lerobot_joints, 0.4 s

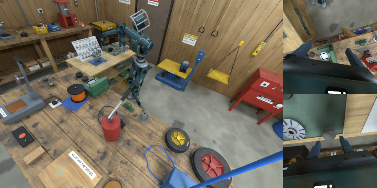R joints 82 72 -117 37 -66 52 -166, 401 -757 936, 18 -21 -96, 79 62 1, 62. L joints 150 56 -118 88 -59 115 -149, 390 357 1351, 0 0 -100, 0 100 0, 110. Torso joints 489. Base. Camera 767 1513 1887, -37 -62 -69, -90 41 12
{"right_j1.pos": 81.9, "right_j2.pos": 72.2, "right_j3.pos": -116.5, "right_j4.pos": 37.2, "right_j5.pos": -66.5, "right_j6.pos": 52.4, "right_j7.pos": -165.9, "right_grip.pos": 56, "left_j1.pos": 150.2, "left_j2.pos": 56.5, "left_j3.pos": -117.6, "left_j4.pos": 87.8, "left_j5.pos": -59.1, "left_j6.pos": 115.1, "left_j7.pos": -149.5, "left_grip.pos": 100, "t1.pos": 489.3, "forward.pos": 0.0, "left.pos": 0.0, "turn_left.pos": 0.0}

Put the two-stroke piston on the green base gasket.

{"right_j1.pos": 81.6, "right_j2.pos": 73.3, "right_j3.pos": -117.1, "right_j4.pos": 40.4, "right_j5.pos": -68.0, "right_j6.pos": 49.2, "right_j7.pos": -163.3, "right_grip.pos": 56, "left_j1.pos": 150.2, "left_j2.pos": 56.5, "left_j3.pos": -117.6, "left_j4.pos": 87.8, "left_j5.pos": -59.1, "left_j6.pos": 115.1, "left_j7.pos": -149.4, "left_grip.pos": 100, "t1.pos": 489.3, "forward.pos": -0.1, "left.pos": -0.1, "turn_left.pos": 0.0}
